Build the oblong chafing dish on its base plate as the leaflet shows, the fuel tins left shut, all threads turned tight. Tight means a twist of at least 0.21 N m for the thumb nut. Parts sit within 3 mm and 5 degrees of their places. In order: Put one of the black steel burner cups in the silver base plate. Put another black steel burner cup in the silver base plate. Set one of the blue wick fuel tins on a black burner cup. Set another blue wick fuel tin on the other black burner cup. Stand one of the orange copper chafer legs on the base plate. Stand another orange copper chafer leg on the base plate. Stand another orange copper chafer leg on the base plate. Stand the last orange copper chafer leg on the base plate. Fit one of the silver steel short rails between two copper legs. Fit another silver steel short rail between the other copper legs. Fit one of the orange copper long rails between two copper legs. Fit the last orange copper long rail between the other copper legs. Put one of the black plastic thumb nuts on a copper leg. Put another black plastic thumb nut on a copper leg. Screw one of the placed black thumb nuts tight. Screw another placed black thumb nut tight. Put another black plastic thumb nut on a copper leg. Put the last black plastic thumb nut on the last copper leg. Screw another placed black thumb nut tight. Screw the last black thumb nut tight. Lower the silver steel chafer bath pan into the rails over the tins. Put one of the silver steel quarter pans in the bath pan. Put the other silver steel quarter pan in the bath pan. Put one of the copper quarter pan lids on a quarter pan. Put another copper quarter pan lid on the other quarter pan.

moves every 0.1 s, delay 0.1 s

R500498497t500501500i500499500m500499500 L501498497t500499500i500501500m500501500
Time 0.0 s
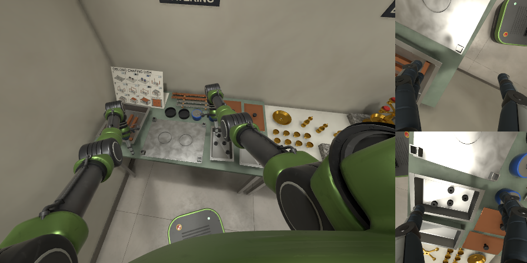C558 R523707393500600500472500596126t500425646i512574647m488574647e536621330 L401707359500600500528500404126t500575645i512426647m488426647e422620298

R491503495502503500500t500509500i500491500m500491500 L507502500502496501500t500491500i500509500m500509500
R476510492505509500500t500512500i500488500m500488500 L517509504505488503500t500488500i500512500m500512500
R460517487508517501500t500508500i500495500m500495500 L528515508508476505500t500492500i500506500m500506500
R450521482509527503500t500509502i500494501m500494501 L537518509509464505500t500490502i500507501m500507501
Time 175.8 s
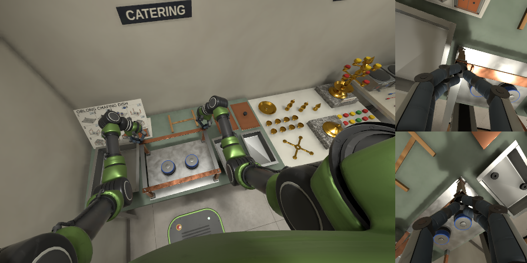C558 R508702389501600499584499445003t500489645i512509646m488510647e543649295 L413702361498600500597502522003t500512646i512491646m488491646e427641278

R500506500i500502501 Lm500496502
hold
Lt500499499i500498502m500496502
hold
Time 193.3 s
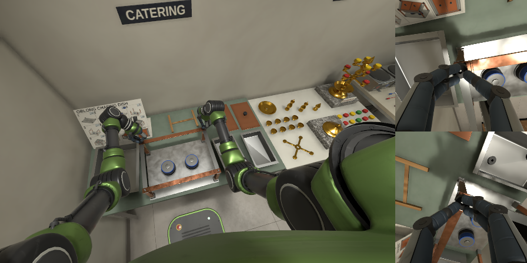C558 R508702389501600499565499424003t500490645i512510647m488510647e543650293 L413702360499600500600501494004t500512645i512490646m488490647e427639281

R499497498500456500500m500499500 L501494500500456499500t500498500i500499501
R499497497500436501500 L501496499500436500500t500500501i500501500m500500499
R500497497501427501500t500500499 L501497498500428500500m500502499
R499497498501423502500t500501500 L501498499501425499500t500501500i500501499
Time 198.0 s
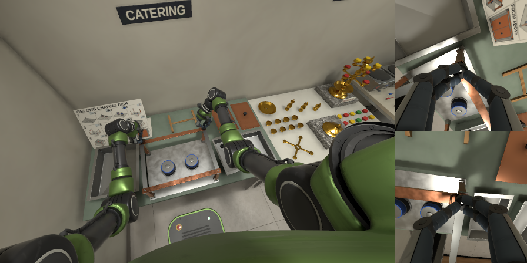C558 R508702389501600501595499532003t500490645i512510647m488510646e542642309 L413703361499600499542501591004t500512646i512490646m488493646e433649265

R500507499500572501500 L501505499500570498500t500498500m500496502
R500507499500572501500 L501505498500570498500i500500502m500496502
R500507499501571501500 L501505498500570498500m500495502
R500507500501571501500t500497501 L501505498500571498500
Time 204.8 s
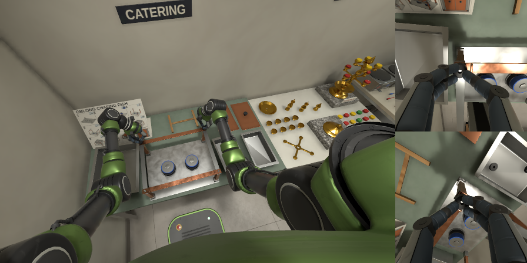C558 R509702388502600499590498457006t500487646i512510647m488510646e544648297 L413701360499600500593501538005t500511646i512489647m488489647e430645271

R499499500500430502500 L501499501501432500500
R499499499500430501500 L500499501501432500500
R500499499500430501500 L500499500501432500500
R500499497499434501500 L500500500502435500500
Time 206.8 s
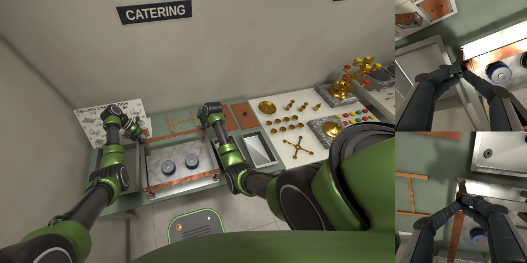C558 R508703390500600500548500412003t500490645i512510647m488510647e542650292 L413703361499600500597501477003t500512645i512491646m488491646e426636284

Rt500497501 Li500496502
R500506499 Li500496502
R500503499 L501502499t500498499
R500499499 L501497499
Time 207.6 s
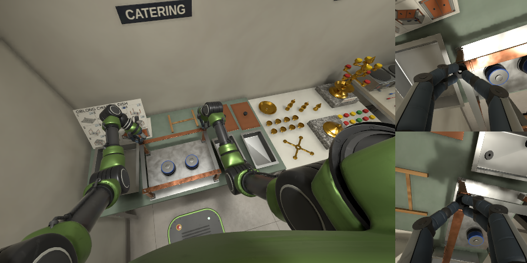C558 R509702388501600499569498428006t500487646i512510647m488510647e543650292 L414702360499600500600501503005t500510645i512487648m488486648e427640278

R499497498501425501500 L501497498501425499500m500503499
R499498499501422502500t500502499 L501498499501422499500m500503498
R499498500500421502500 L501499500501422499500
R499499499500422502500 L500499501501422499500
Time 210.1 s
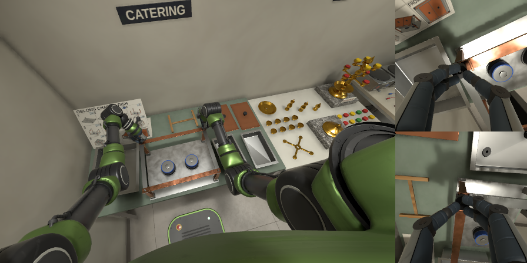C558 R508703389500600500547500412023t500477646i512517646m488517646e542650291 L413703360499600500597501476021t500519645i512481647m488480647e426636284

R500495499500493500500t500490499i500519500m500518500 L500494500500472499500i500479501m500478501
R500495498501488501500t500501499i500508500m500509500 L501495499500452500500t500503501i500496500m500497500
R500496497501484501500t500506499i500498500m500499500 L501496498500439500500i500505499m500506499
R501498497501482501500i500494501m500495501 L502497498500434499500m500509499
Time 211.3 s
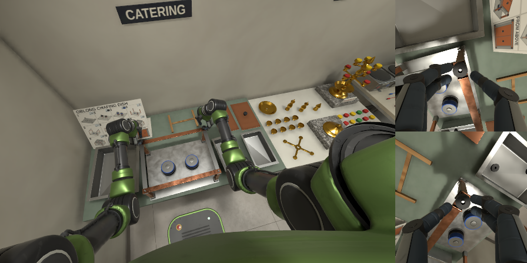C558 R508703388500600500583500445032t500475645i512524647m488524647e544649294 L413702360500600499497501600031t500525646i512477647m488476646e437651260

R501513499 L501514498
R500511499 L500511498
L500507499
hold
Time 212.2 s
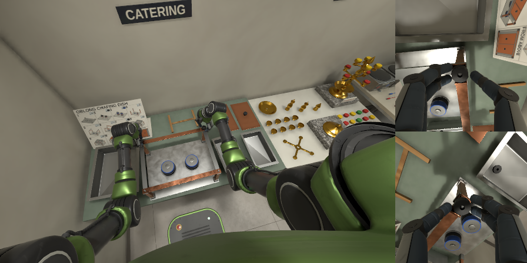C558 R508707388500600500584500446030t500476645i512523647m488523647e544649294 L413706360500600500491500600029t500524646i512478647m488477646e438651259

Rt500512496i500491497m500491497 Lt500494500i500505500m500506500
Rt500521491i500483494m500483494 Lt500499500i500502499m500501500
Rt500522491i500483494m500483494 Lt500489496i500510496m500507497
Rt500521491i500483494m500483494 L500500499t500477489i500519492m500517493
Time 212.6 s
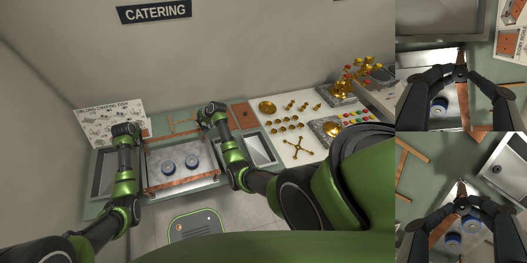C558 R508707388500600500584500446020t500481644i512519646m488519646e544649294 L413706360500600500491500600022t500520646i512480647m488481647e438651259

Rt500523489i500481493m500481493 Lt500469483i500527488m500525489
Rt500526487i500479491m500479491 Lt500472485i500525489m500523490
R501499499500506501500t500527486i500477491m500478491 L500499499501506500500t500473486i500525489m500523490
R501499498500518501500 L500498499501518500500t500472485i500526488m500524489
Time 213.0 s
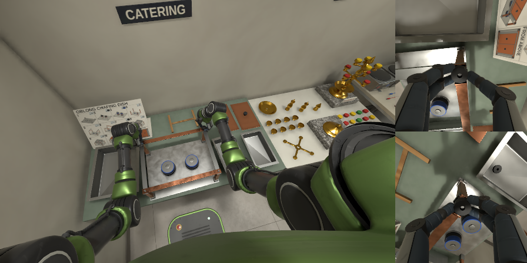C558 R508707388500600500583500445019t500482644i512518646m488518646e544649294 L413707360500600500492500600018t500518644i512481646m488482646e438651259

R501499498500531500500 L500498498500531500500t500474487i500525490m500523490
R501499498500541500500t500522490i500482493m500481493 L500498498500541500500t500479491i500520493m500518493
R501499498501540500500t500521490i500483493m500483493 L501498499501540500500t500478489i500522491m500519492
R501498499501528500500t500524488i500481492m500480492 L500498499501528500500t500475487i500524490m500522491
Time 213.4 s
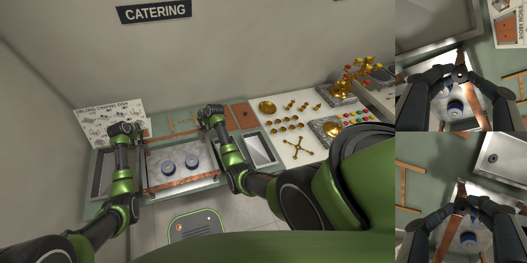C558 R509707388500600499557499418019t500482644i512518646m488518646e543651290 L413707360500600499529501596019t500518644i512481647m488483646e435650261

Rt500527487i500479491m500478491 Lt500472485i500526488m500524489
L500498499501506500500
hold
R500499498
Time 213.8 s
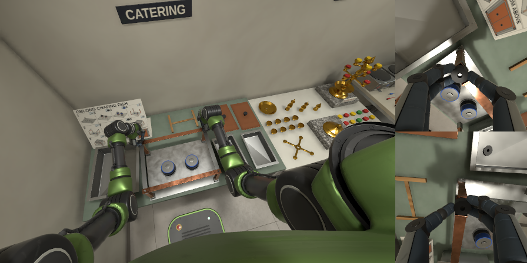C558 R509707388500600500547500411019t500482644i512518646m488518646e543651289 L413707360500600500541500591018t500518644i512482646m488483646e435650262

hold
Rt500522490i500483493m500482493 Lt500477489i500521491m500520492
Rt500509497i500493498m500493498 Lt500491497i500508498m500508498
R501499498500499500500t500499500i500501500m500501500 L500498499500498500500t500501500i500499500m500499500
R501499498500492500500t500498500i500502500m500502500 L500499499500492500500t500502500i500498500m500498500
R501499498500483500500i500502500m500502500 L500499499500483500500t500503500i500497500m500497500
R500499498500467500500 L500500499500467500500
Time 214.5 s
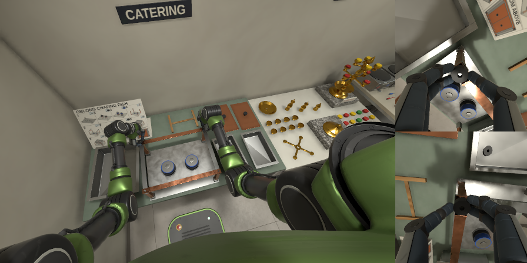C558 R509707388500600500553499415024t500478644i512520646m488520646e543651290 L413706360500600500534500594024t500521645i512479647m488480647e435650261

R500499499500455501500 L500500499500455500500
R500499499501460501500 L501499499501461500500
R500498500501475501500 L501498500502476500500t500500499
Rt500502499 Lt500499500
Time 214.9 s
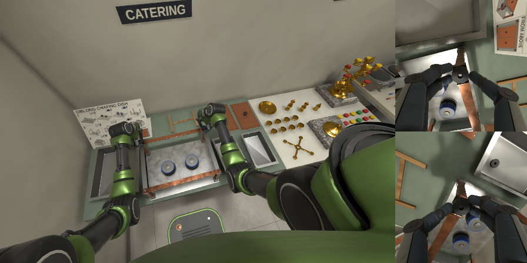C558 R509707388500600500581500442025t500478644i512520646m488521646e544650293 L413706360500600500496500600027t500522645i512478647m488479647e438651259

L500499499t500501500i500499500m500499500
L500499499500499500500m500498500
Lt500502501
L500499499t500502501
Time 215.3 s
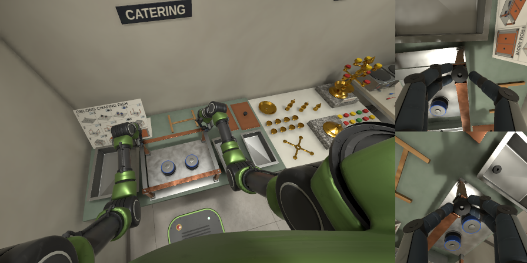C558 R509707388500600500584500446024t500479644i512520646m488521646e544649294 L413706360500600500491500600028t500523644i512477647m488478647e438651259

Rt500496502i500497501m500497501 Lt500495501i500506500m500505500
Lt500491501
Ri500496501m500496501 Lt500495500i500506500m500505500
Ri500499500m500495500 Lt500500499i500501500m500502500
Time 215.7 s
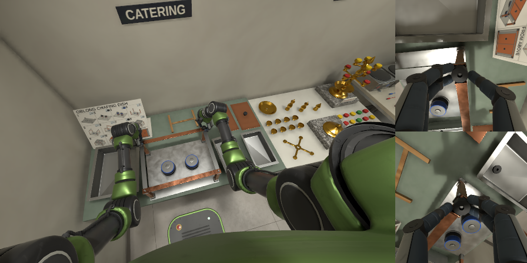C558 R509707388500600500584500446026t500475645i512518647m488518647e544649294 L413706360500600500491500600023t500520646i512480648m488481647e438651259

Rt500504499i500496499m500496499 Lt500489495i500510496m500509497
Rt500517494i500487495m500488495 Lt500477489i500519492m500517493
Rt500528487i500478490m500479490 Lt500468483i500526488m500524489
Rt500529485i500476488m500476488
R500499499500506500500i500475489m500475489 L500499499500506500500
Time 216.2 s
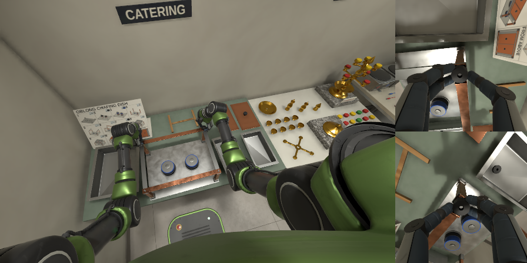C558 R509707388500600500584500446018t500481644i512516646m488516646e544649294 L413707360500600500491500600018t500517644i512481646m488482646e438651259

R500499499500518500500t500527487 L500498498500518500500m500523490
R500499499500531500500 L500498498500531500500i500526489
R500499499501542500500i500476489 L500499498500542500500
R500498499501540501500 L500499498501541500500
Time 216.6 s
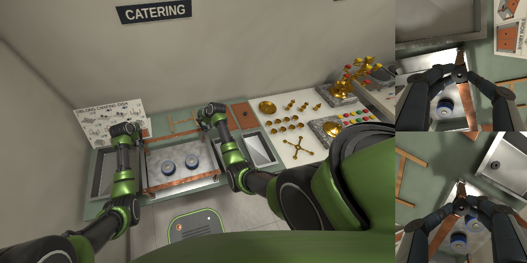C558 R509707388501600499567499425018t500480644i512515646m488516646e543650291 L413707360500600499518501598018t500517644i512481646m488483646e436650260

R500498499501528501500 L500498498501529500500
R500498499501515501500
hold
hold
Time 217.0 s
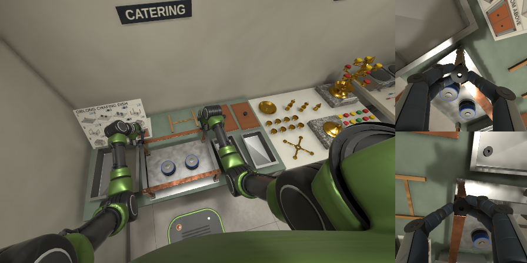C558 R509707388500600500548500412018t500481644i512515646m488516646e543651289 L413707360500600500541500591018t500517644i512481647m488483646e435650262

hold
hold
hold
hold
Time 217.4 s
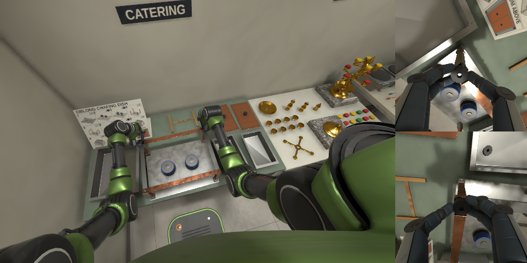C558 R509707388500600500547500412018t500481644i512515646m488516646e543651289 L413707360500600500541500591018t500517644i512481647m488483646e434650262

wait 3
R499497499t500516494i500486495m500485495 Lt500483493i500515495m500513495
R499497499501498500500t500501500i500499500m500498500 L499498499500498500500t500498500i500502500m500501500
R499498499501491500500t500499500i500501500m500501500 L499499499500491500500t500501500i500499500m500499500
R499498499500482500500t500498500i500502500m500502500 L500499499500481500500t500502500i500498500m500498500
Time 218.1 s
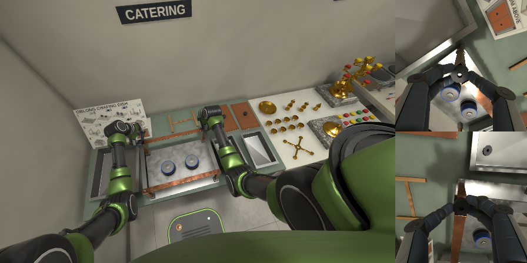C558 R509707388500600500548500412021t500479644i512517647m488517647e543651289 L413706360500600500540500592021t500519645i512480647m488482646e434650262

R499499499500466500500t500498499i500502499m500502499 L500500499500466500500t500503499i500497499m500497499
R500499499500455500500 L500499499501455500500m500498500
R500499499500462500500 L500499500501462500500m500498500
R500498500501477501500
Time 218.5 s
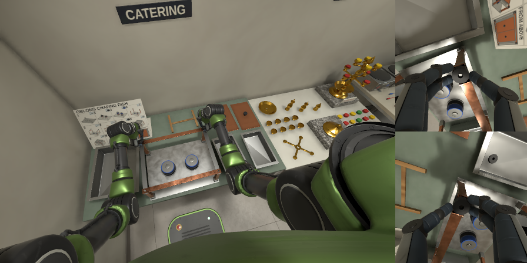C558 R509707388501600500579499439026t500477643i512520646m488520646e544650293 L413706360500600499499501600027t500522644i512478646m488479646e437651259

Rt500501500 L501499499501490500500
Rt500503500i500498499 Li500499500
Lt500501501m500499500
Ri500498500 Lt500502501
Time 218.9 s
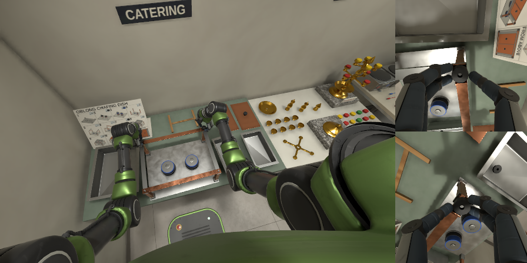C558 R508707388500600500584500446025t500478643i512520646m488520646e544649294 L413706360500600500490500600028t500522644i512477646m488478646e438651259

Lm500499500
Ri500497500
hold
R501500498t500502500
Ri500497499
Ri500497499
Ri500497499
R500500499i500497499
hold
Rt500503499
Rt500497501i500500501m500496500 Lt500493500i500508500m500508500
Ri500501500 Lt500498500i500502500m500502500
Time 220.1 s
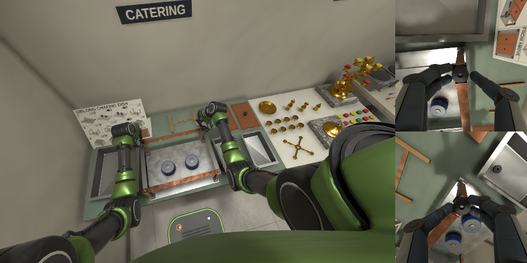C558 R509707388500600500584500446024t500479644i512520646m488520646e544649294 L413706360500600500490500600028t500523645i512478646m488478646e438651259

Lt500488496i500510497m500509497
Rt500509497i500491497m500493497 Lt500495499i500503499m500504499
Rt500522492i500482494m500484494 Lt500484494i500513496m500513496
Rt500525489i500479492m500480492 Lt500474487i500521492m500521492
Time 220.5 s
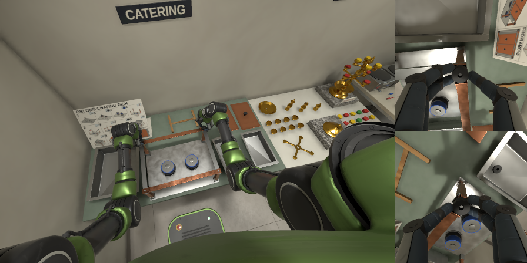C558 R509707388500600500584500446020t500480644i512518646m488517646e544649294 L413706360500600500490500600020t500519645i512481646m488482646e438651259

R500499499500507500500t500519492i500484494m500484494 L500499499500507500500t500470484i500524490m500524490
R501499499500519500500t500521491i500482493m500482493 L500499499500520500500i500524490
R501499499500533500500t500523489i500480492m500480491 L500499498500533500500t500472485
R501499499500543500500t500526487i500478490m500477490 L500499498500543500500
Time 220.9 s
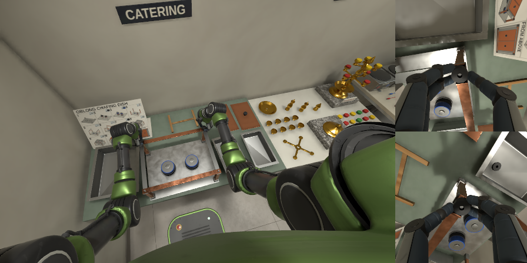C558 R509707388500600500570500429020t500480644i512517646m488518646e544650292 L413707360500600499512501599019t500518644i512481646m488483646e437651259

R501499499501540500500 L500498499501540500500
R499499499501527500500i500480491m500476489 L500498499501528500500
Ri500482492 Li500526489m500520492
hold
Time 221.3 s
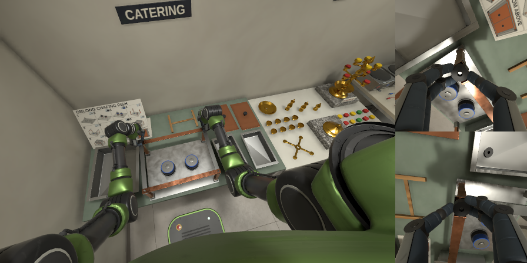C558 R509707388500600500548500412018t500481643i512514645m488518646e542651290 L413706360500600500539500592018t500517643i512480646m488485645e434650262

hold
Lt500473487i500528488m500519491
Rt500520491i500487494m500481492 Lt500479491i500522492m500514494
Rt500507498i500495499m500493498 L498499500501501500500t500493497i500508498m500505498
Rt500499500i500501500m500501500 L498499500501499500500t500501500i500499500m500499500
Rt500498500i500502500m500502500 L498499500500492500500t500502500i500498500m500498500
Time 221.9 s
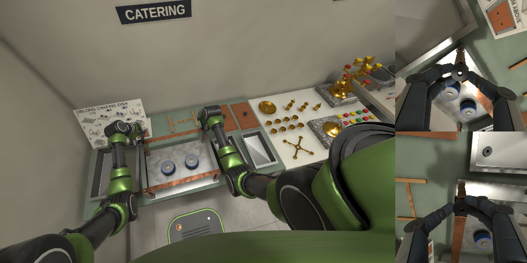C558 R509707388500600500546500411021t500480644i512515645m488519646e542651290 L413706360500600500540500592020t500518643i512478647m488484646e434650262

R498497498 L497500500500483500500t500503500i500498500m500498500
R499486498 L497500500500467500500
R499476498 L498500499500455500500
R500476498 L500499499501462500500m500501499
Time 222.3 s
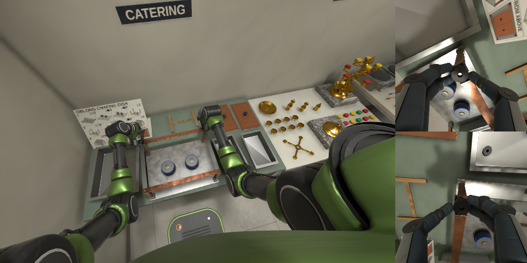C558 R509705388500600500546500411024t500478644i512518646m488521646e543651289 L413707360500600499518501598026t500522644i512477647m488480646e436651260

Ri500501500m500502500 L500498500501477501500m500502499
Rt500499501i500504501 L501499500
Ri500505501m500502500
Rt500498502i500505501
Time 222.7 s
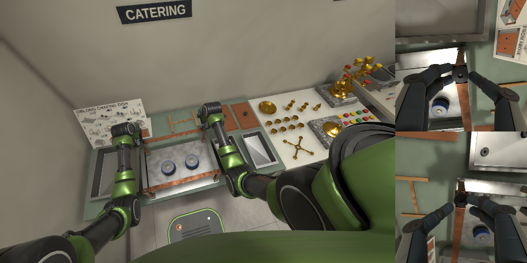C558 R509700388500600500546500411026t500478644i512519646m488522646e543651290 L413706360500600500491500600026t500521644i512476647m488481646e438651259

Rt500498501m500501500 L500499499m500502499
Lt500496502i500506500m500499501
Lt500493502
Li500506500
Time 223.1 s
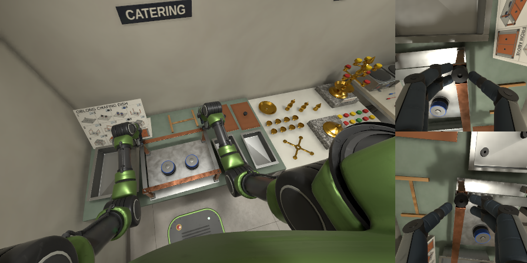C558 R509700388500600500546500411030t500476645i512523646m488523646e543651290 L413706360500600500491500600023t500519645i512479647m488479647e438651259

Lt500501500i500502499m500501500
Lt500490495i500511496m500511496
Lt500478488i500520491m500520492
R500499499 Lt500470483i500526489m500524489
hold
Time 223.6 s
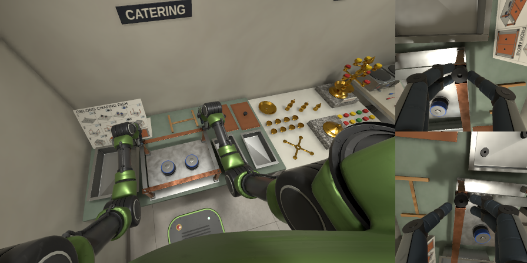C558 R509700388500600500546500411030t500476645i512523646m488523646e543651289 L413707360500600500491500600018t500517644i512481646m488482646e438651259

L501498499500507500500m500523490
L501498498500519500500
L501498498500532499500
L501499498501542499500
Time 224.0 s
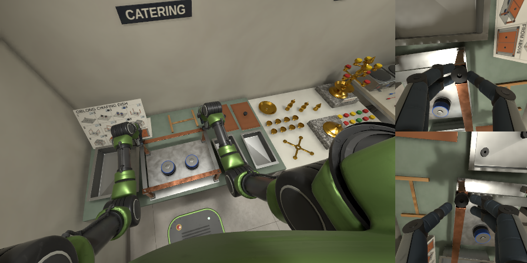C558 R509700388500600500546500411030t500476645i512523646m488523646e543651289 L413707360500600499502501600018t500517644i512481646m488482646e437651260

L501498499501540500500
L500498499501528500500
hold
hold
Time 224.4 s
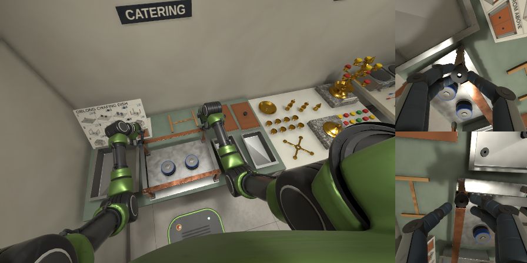C558 R509700388500600500546500411030t500476645i512523646m488523646e543651289 L413707360500600499538501592018t500517644i512481646m488482646e435650262

hold
hold
Rt500495500i500505500m500505500 Lt500478490i500520493m500517494
Rt500490500i500510500m500510500 Lt500492497i500507498m500506498
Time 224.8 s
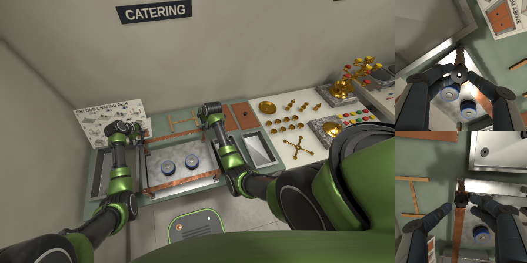C558 R509700388500600500546500411032t500475645i512524646m488524646e543651289 L413707360500600500541500591018t500517644i512481647m488482646e434649262

Lt500501500i500499500m500499500
Lt500502500i500498500m500498500
Ri500503500m500503500 Lt500503500i500497500m500497500
Lt500503500i500497500m500496500
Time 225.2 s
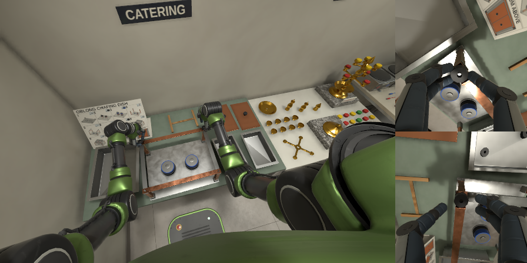C558 R509700388500600500546500411050t500466645i512533646m488533646e543651290 L413706360500600500541500591025t500521644i512478647m488479646e434649262

Lt500506500i500495499m500494500
Lt500506501i500496500m500494500
Lm500496500
Li500499500m500499500
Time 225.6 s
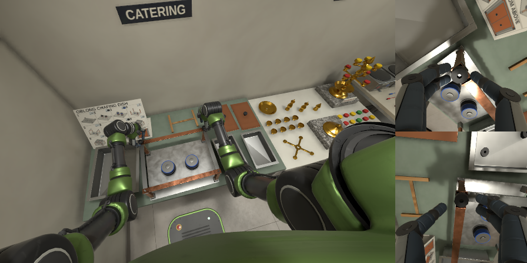C558 R509700388500600500546500411050t500466645i512533646m488533646e543651290 L413706360500600500542500591036t500526645i512474647m488473646e434649262

L501497498
R501499499 L501486498t500501500
R505498500500498501500 L501475498
R521495503501493501500 L500476499
R539495504502487501500
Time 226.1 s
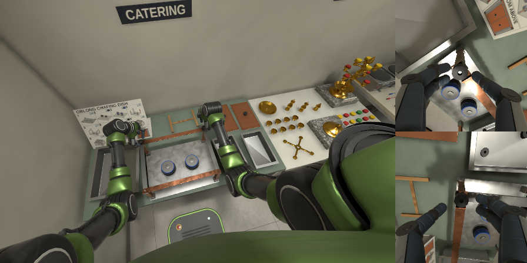C558 R511700388500600500548500412050t500466645i512533646m488533646e544651290 L413701360500600500542500591037t500527645i512474647m488474646e435649262

R551505501502479501500
R556519495502473501500
R554536488502467501500
R550550482501463500500
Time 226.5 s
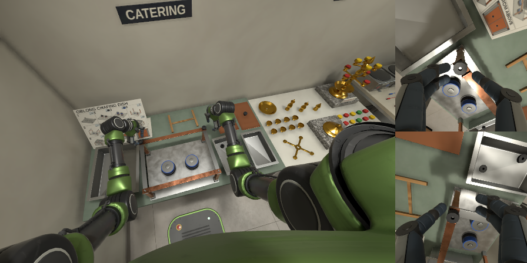C558 R525703389499600502566502425050t500466645i512533646m488533646e549652288 L413699360500600500542500591037t500528645i512474647m488474646e434649262

R544561477500461499500
R539565475499462498500
R532560476499468499500
R525551479499476499500
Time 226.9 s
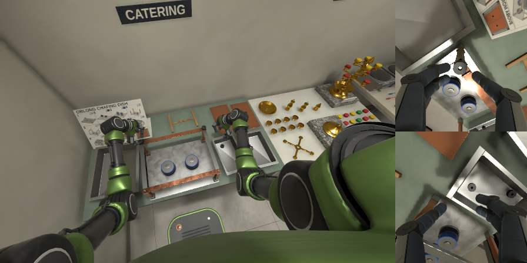C558 R541725381500600500593501463050t500466645i512533646m488533646e554651290 L413699360500600500542500591037t500528645i512474647m488474646e434649262

R516533485500485500500
R508517492
hold
hold
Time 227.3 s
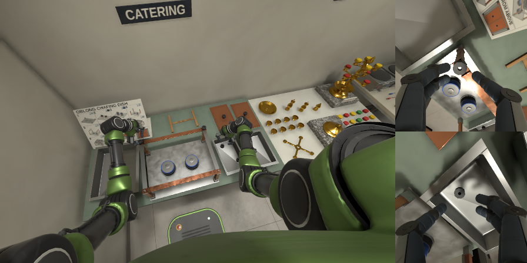C558 R545733378499600500597501475050t500466645i512533646m488533646e555651291 L413699360500600500542500591037t500528645i512474647m488474646e434649262

hold
hold
hold
R500516498500500499500
R499532498
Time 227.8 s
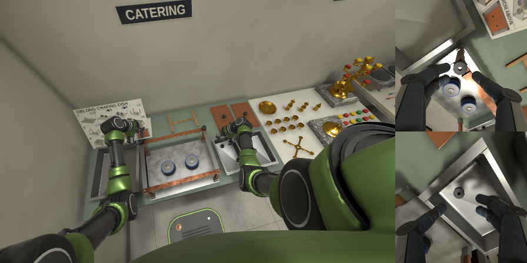C558 R545734378500600500597500475050t500466645i512533646m488533646e555651292 L413699360500600500542500591037t500528645i512474647m488474646e434649262

R499542498
R500542499
R500533499
R500523499
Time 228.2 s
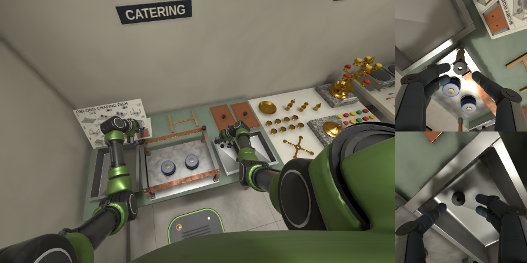C558 R545747378500600500597500475050t500466645i512533646m488533646e556647299 L413699360500600500542500591037t500528645i512474647m488474646e434649262

hold
hold
hold
R500500498
